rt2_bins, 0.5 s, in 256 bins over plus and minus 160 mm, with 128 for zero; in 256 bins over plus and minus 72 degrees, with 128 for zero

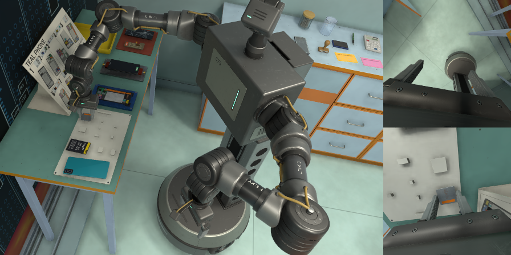R 548 -350 824, 0 0 -100, 86 -51 0, 42. L 408 335 1039, 0 0 -100, 0 -100 0, 110. Base. Camera 738 650 2011, -39 -50 -77, -88 46 15

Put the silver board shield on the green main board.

0 124 123 136 128 128 128 170 128 128 128 128 128 128 0 128 128 128
